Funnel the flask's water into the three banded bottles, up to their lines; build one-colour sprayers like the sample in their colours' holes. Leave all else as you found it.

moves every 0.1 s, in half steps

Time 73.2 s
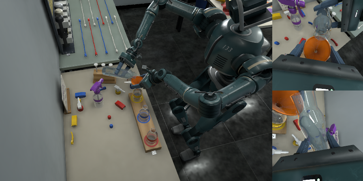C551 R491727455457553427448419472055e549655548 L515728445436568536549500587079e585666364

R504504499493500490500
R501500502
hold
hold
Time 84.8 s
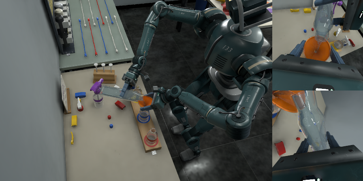C551 R498722412462550422482413453055e543651512 L524728408429568518525501597079e606666342

hold
hold
hold
hold
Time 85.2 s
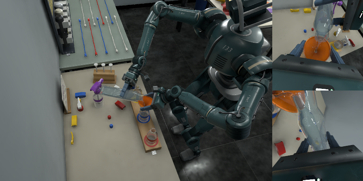C551 R498722412462550422482413453055e543651512 L524728408429568518525501597079e606666342

hold
hold
hold
hold
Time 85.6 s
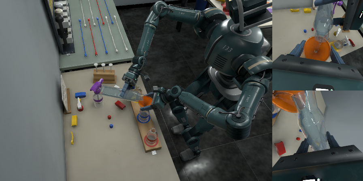C551 R498722412462550422482413453055e543651512 L524728408429568518525501597079e606666342

hold
hold
hold
hold
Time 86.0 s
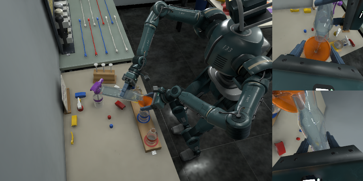C551 R498722412462550422482413453055e543651512 L524728408429568518525501597079e606666342

hold
R500500500499500498500
R500502500499500496500
R501508502497500488500
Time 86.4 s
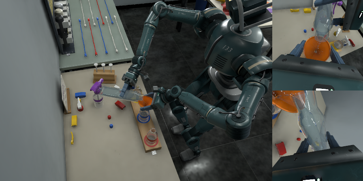C551 R498722412463550422480414454055e543652512 L524728408429568518525501597079e606666342

R501514502494500480500
R501518502493500476500
R503516501493500476500
R503510501496500483500
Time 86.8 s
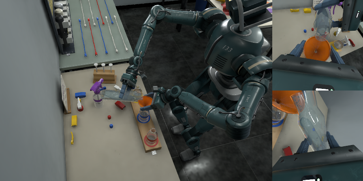C551 R498725412472553420466416457055e541659516 L524728408429568518525501597079e606666342

R502506499497500492500
hold
hold
hold
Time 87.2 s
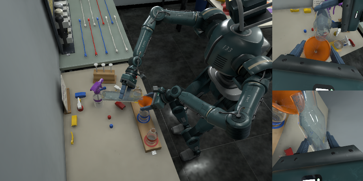C551 R499726412474553419462417458055e541661516 L524728408429568518525501597079e606666342

hold
hold
hold
hold
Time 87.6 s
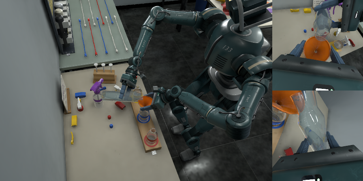C551 R498726412474553419462417458055e541661516 L524728408429568518525501597079e606666342

hold
hold
hold
hold
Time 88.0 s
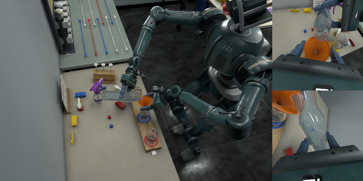C551 R499726412474553419462417458055e541661516 L524728408429568518525501597079e606666342

hold
hold
hold
hold
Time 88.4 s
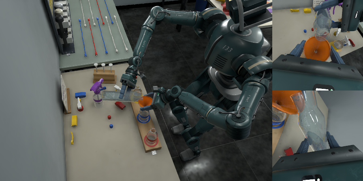C551 R499726412474553419462417458055e541661516 L524728408429568518525501597079e606666342

hold
hold
hold
hold
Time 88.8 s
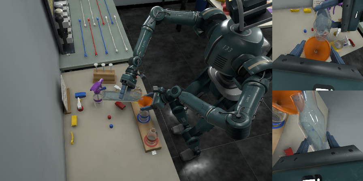C551 R499726412474553419462417458055e541661516 L524728408429568518525501597079e606666342

hold
hold
hold
hold
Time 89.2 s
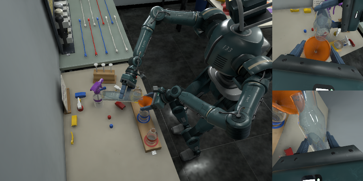C551 R499726412474553419462417458055e541661516 L524728408429568518525501597079e606666342

hold
hold
hold
hold
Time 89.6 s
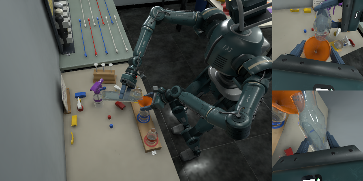C551 R499726412474553419462417458055e541661516 L524728408429568518525501597079e606666342

hold
hold
hold
hold
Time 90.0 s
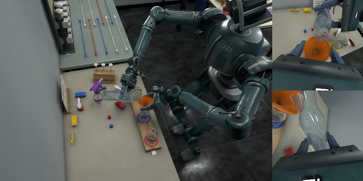C551 R499726412474553419462417458055e541661516 L524728408429568518525501597079e606666342

hold
hold
hold
hold
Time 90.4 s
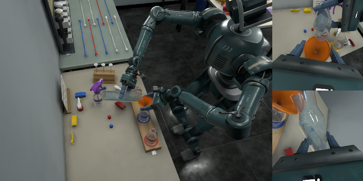C551 R499726412474553419462417458055e541661516 L524728408429568518525501597079e606666342

hold
hold
hold
hold
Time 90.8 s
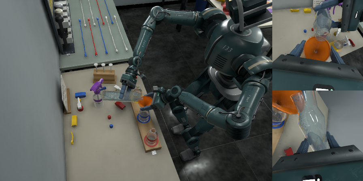C551 R499726412474553419462417458055e541661516 L524728408429568518525501597079e606666342

hold
hold
hold
hold
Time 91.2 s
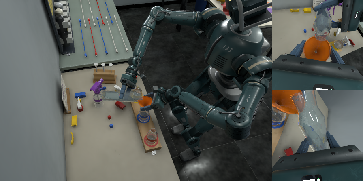C551 R499726412474553419462417458055e541661516 L524728408429568518525501597079e606666342

hold
hold
hold
hold
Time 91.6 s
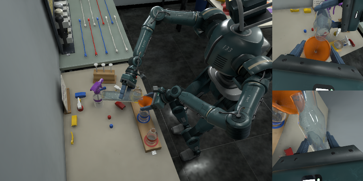C551 R499726412474553419462417458055e541661516 L524728408429568518525501597079e606666342

hold
hold
hold
hold
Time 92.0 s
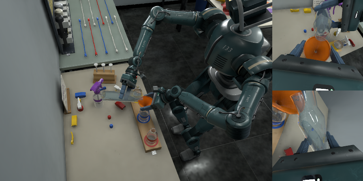C551 R499726412474553419462417458055e541661516 L524728408429568518525501597079e606666342

hold
hold
hold
hold
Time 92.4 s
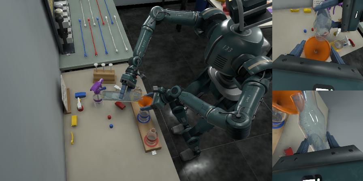C551 R499726412474553419462417458055e541661516 L524728408429568518525501597079e606666342

hold
hold
hold
hold
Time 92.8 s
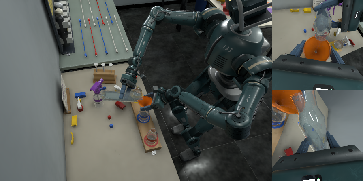C551 R499726412474553419462417458055e541661516 L524728408429568518525501597079e606666342

hold
hold
hold
hold
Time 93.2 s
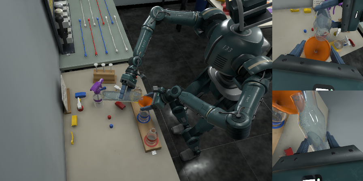C551 R499726412474553419462417458055e541661516 L524728408429568518525501597079e606666342

hold
hold
hold
hold
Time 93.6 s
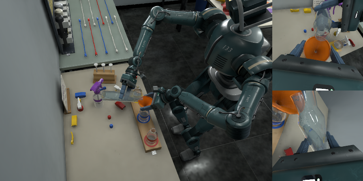C551 R499726412474553419462417458055e541661516 L524728408429568518525501597079e606666342

hold
hold
hold
hold
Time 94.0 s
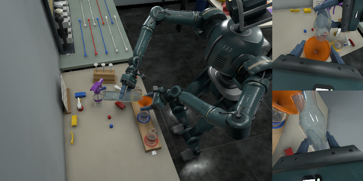C551 R499726412474553419462417458055e541661516 L524728408429568518525501597079e606666342

hold
hold
hold
hold
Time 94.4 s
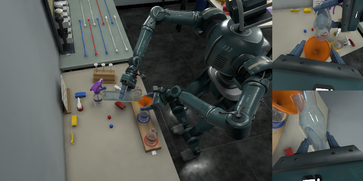C551 R499726412474553419462417458055e541661516 L524728408429568518525501597079e606666342

hold
hold
hold
hold
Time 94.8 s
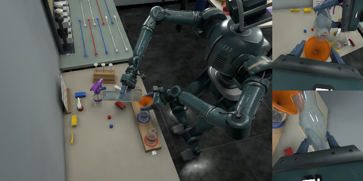C551 R499726412474553419462417458055e541661516 L524728408429568518525501597079e606666342

hold
hold
hold
hold
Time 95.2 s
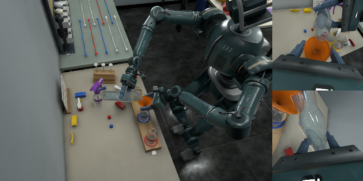C551 R499726412474553419462417458055e541661516 L524728408429568518525501597079e606666342

hold
hold
hold
hold
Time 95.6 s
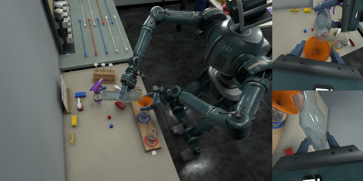C551 R499726412474553419462417458055e541661516 L524728408429568518525501597079e606666342

hold
hold
hold
hold
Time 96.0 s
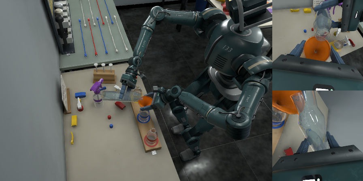C551 R499726412474553419462417458055e541661516 L524728408429568518525501597079e606666342

hold
hold
hold
R500492500500500500500 L500494500
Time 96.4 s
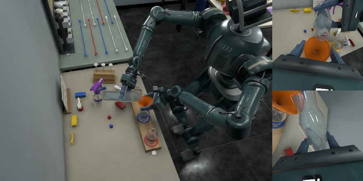C551 R499726412474553419462417458055e541661516 L524728408429568518525501597079e606666342

R500484500 L500482500
R501470502500500500500 L502466499
R503456501499500498500 L502454499
R502444499498500497500 L502450496499498498500
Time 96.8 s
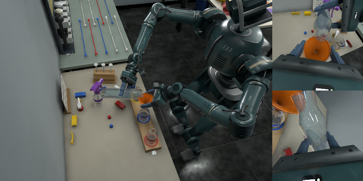C551 R499719412475553419461418459055e542657517 L524720408429568518525501597079e607662342

R502442492 L504452485499496498500
R506456465499500498500 L515466444500488500500e543474478
R512476435 L528482402500480500500
R516490412 L535494376500476500500
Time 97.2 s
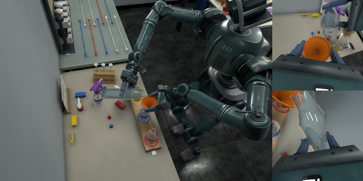C551 R500712405476553418459418459055e543650511 L528714397428568512517501599079e616657337

R519494403 L537498372500474500500
R524500402 L534500388500478500500
R526500406 L528500412500482500500
R523498420 L514500450500488500500
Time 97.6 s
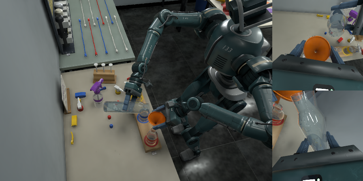C551 R506712382476553419459418459055e547651491 L536714372427568500500500600079e635660331

R519498439 L505500482
R509498467
R503498491
hold
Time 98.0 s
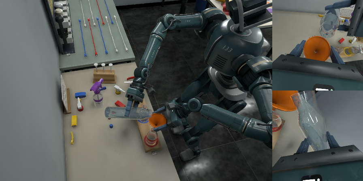C551 R508712376476553419459418459055e550652483 L536714371427568499499500600079e636661330

hold
hold
hold
hold
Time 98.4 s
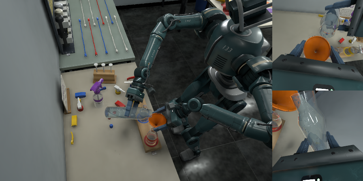C551 R508712376476553419459418459055e550652483 L536714371427568499499500600079e636661330

hold
hold
hold
hold
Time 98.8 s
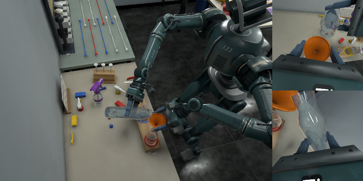C551 R508712376476553419459418459055e550652483 L536714371427568499499500600079e636661330

hold
hold
hold
hold
